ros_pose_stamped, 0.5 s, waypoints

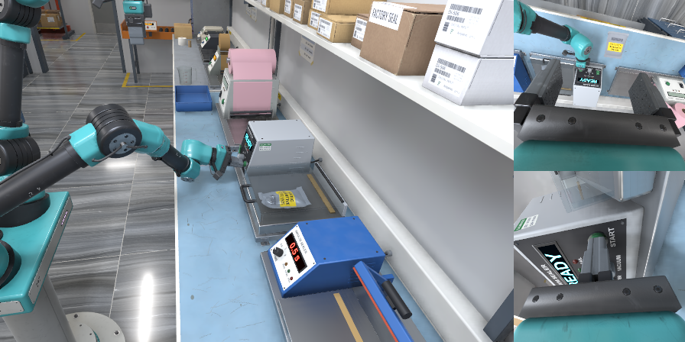R 801 170 943, 95 -2 -31, -31 0 -95, 0. L 478 230 1390, 0 0 -100, 0 100 0, 94. Camera 590 -902 1605, 22 82 -54, 97 -22 6
right_pose: {position: {x: 0.8010, y: 0.1703, z: 0.9427}, orientation: {x: -0.568, y: 0.577, z: -0.419, w: 0.411}}
right_gripper: {position: 0.0000}
left_pose: {position: {x: 0.4784, y: 0.2297, z: 1.3898}, orientation: {x: 0.000, y: 1.000, z: 0.000, w: 0.001}}
left_gripper: {position: 0.0940}

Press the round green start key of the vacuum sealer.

right_pose: {position: {x: 0.8168, y: 0.1693, z: 0.9389}, orientation: {x: -0.562, y: 0.581, z: -0.423, w: 0.409}}
left_pose: {position: {x: 0.4783, y: 0.2294, z: 1.3898}, orientation: {x: 0.000, y: 1.000, z: 0.000, w: 0.000}}
